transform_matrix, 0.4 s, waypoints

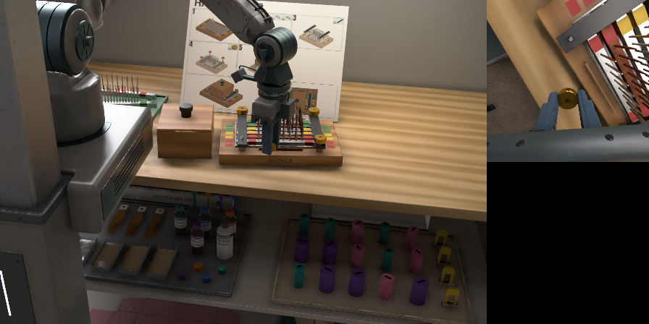R 332 -342 68, 0 0 -100, 95 -32 0, 26. Base. Camera -883 -466 716, 86 13 -49, 16 -99 2
matrix: 0.316 0.949 0.001 0.332 0.949 -0.316 0.003 -0.342 0.003 0.000 -1.000 0.068; gripper: 0.026
base: 0.000 0.000 0.000

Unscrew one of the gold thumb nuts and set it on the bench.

matrix: 0.883 0.470 0.002 0.327 0.470 -0.883 0.000 -0.352 0.002 0.001 -1.000 0.041; gripper: 0.000
